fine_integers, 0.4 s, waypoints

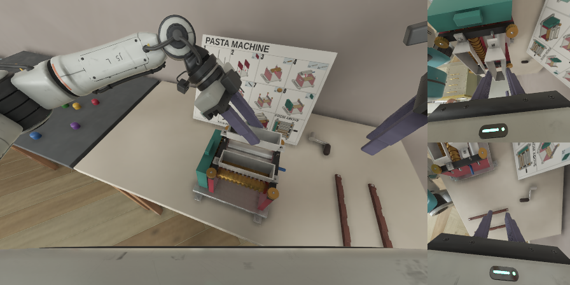R 350 -360 218, 0 0 -100, 73 -69 0, 37. L 397 -105 197, -24 -66 -71, 94 -34 0, 41. Base. Head 0 53. Camera 144 0 491, 60 0 -80, 0 -100 0
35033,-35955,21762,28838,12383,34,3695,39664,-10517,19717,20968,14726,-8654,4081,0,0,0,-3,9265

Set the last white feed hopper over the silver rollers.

35018,-35939,21768,28844,12383,38,3695,39601,-10673,18390,20960,14663,-8646,3082,9,-5,-1,-19,9260
